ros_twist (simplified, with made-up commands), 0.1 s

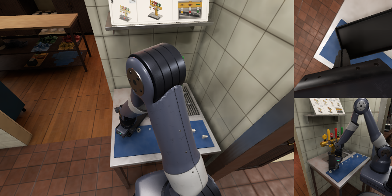R 388 210 75, 7 15 -99, 78 -62 -4, 2. Base. Head -8 47. Camera 20 144 756, 67 -9 -74, -13 -99 0

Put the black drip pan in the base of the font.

twist: {linear: {x: 0.007, y: -0.026, z: 0.003}, angular: {x: 0.00, y: 0.00, z: -0.64}}
gripper: {position: 0.000}
cmd_vel: {linear: {x: 0.000, y: 0.000}, angular: {z: 0.00}}
head: {pan: 0.00, tilt: 0.00}
